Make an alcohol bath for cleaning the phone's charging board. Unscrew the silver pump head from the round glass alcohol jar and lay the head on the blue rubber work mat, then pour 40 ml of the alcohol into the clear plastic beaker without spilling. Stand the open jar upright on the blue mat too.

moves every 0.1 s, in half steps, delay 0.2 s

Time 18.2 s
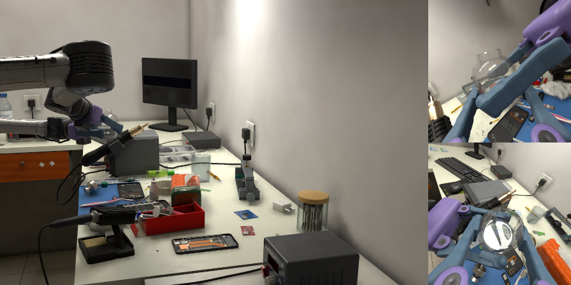C512 R423565583538550577590500455065e439514473 L425567578588495453452500412063e303556574

R500500500500500500490
hold
hold
hold
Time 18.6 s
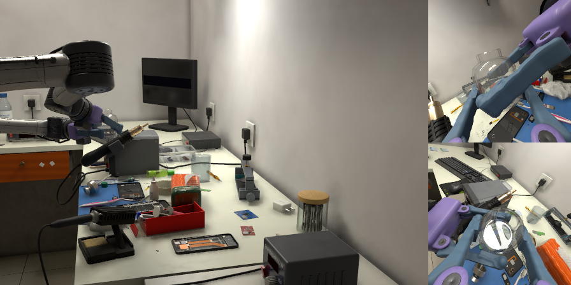C512 R423565583538550577590500455065e439514473 L425566578588495453453500412063e303556574

hold
L500500500500500500521
hold
hold
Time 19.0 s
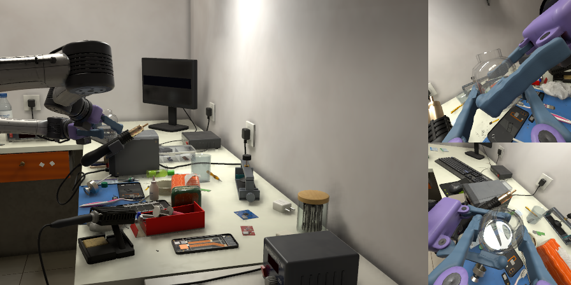C512 R423565583538550577590500455065e439514473 L425566578588495453453500412063e303556574

hold
hold
hold
R500492500 L494500504
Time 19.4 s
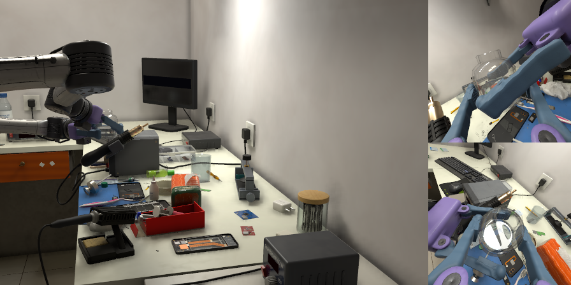C512 R423565583538550577590500456065e439514473 L425566578588495453452500412084e303556574

R500482500 L484502508
R510476504500502500500 L470504516
R530476510 L454506525
R560488515500502500500 L446506529
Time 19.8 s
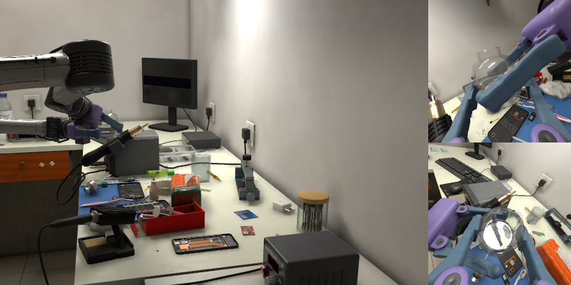C512 R423563583538550577590500455065e439513472 L423567579588495453453500412084e299559577

R592510521 L446506529
R612522523500502498500 L456504522
R622524521498502494500 L470504516e470506516
R622522519492502486500 L484502508e486498510
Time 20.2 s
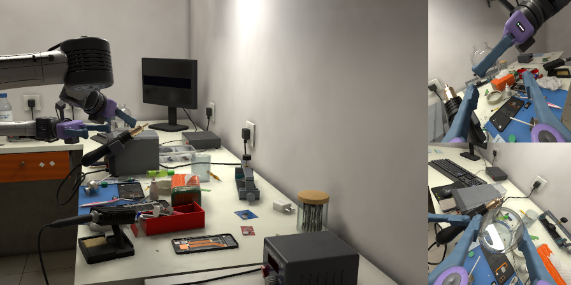C512 R439562587540550577589500454065e439513470 L411568585588495453453500412084e287565583

R622516517486502476500 L494500504
R622514517482502468500
R622514517476502460500e487490560
R622514519471502452500e483502568
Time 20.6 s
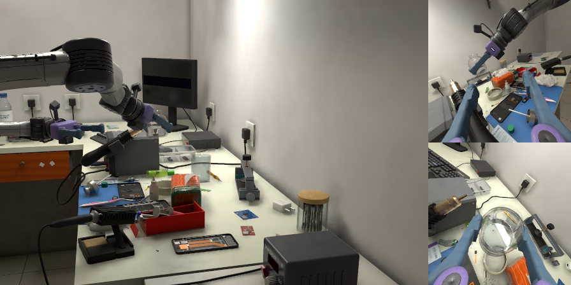C512 R466567591547551572587485453065e438513477 L408568587588495453453500412084e285565584

R620512521469500448500e481524574
R614518519467500450500e477542576
R604524519469502450500e469554582
R574526519476502460500e463554576
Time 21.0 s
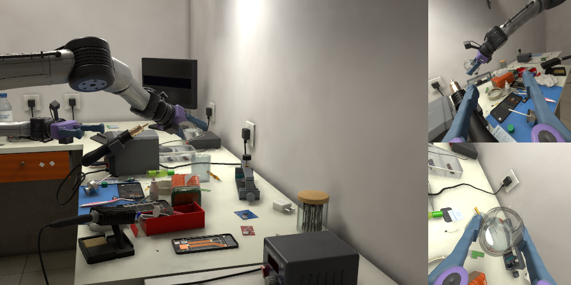C512 R493570595565545561575447461065e434517493 L408568587588495453453500412084e285565584

R534528518484500474500e471548554
R510520512492500486500
hold
hold
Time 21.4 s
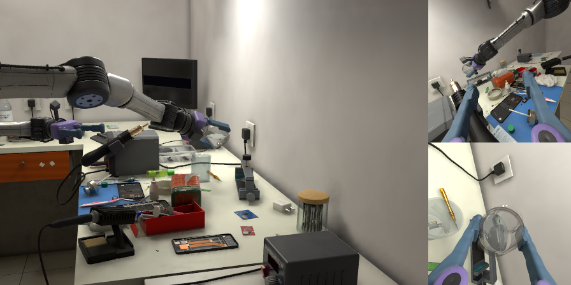C512 R507576599575537554559425471065e427527505 L408568587588495453453500412084e285565584

R498500500
hold
R498500500498500498500
R496500502496500492500
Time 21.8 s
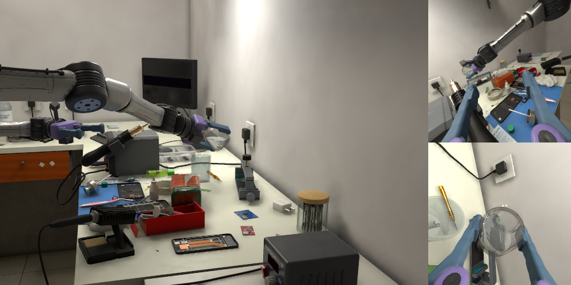C512 R507577599576537554558424471065e427527505 L408568587588495453453500412084e285565584

R492502502492498486500
R490508502486498478500e496516504
R490506504482496470500e494522504
R490504506480494466500e492520512
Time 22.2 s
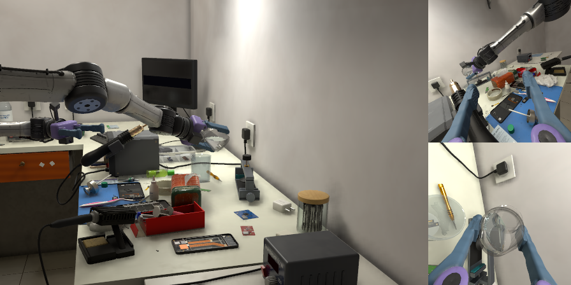C512 R506577600578533553552418475065e426528506 L408568587588495453453500412084e285565584

R490502508478494462500e486520514
R492500508480492462500e490528512
R494500506482492464500
R498498502482494466500
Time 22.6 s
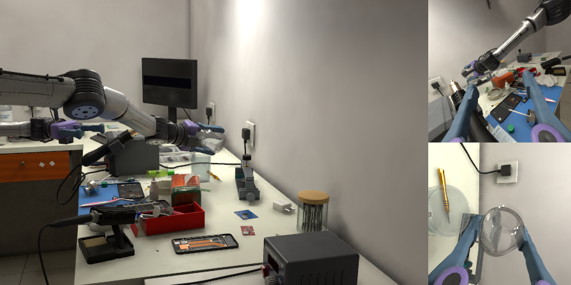C512 R503578601583520552528404492065e424533508 L408568587588495453453500412084e285565584

R496496504486496472500
R496496504490498480500e492518504
R498496502492498486500
R500498500494498490500
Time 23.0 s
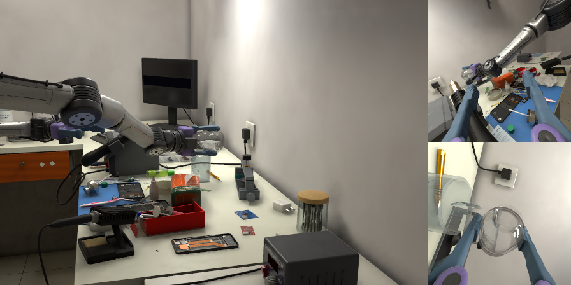C512 R503578602584507554506400505065e422538510 L408568587588495453453500412084e285565584

R500498500498498492500
R498498500498500494500
R500498500498500496500
R500498500498500496500
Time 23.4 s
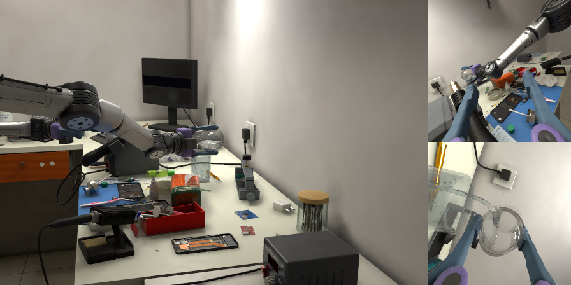C512 R503578602584503555498400508065e421539510 L408568587588495453453500412084e285565584

hold
hold
hold
hold
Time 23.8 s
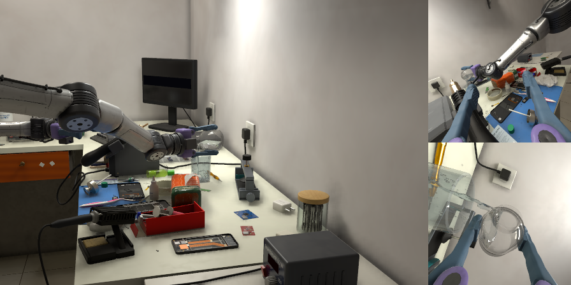C512 R502577602584502555496401510065e421539511 L408568587588495453453500412084e285565584

hold
hold
hold
hold
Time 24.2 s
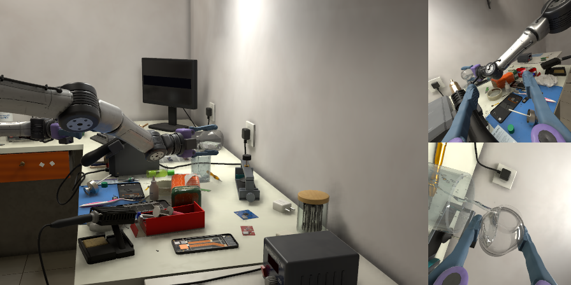C512 R502578602584502554496401510065e421539511 L408568587588495453453500412084e285565584

hold
hold
hold
hold
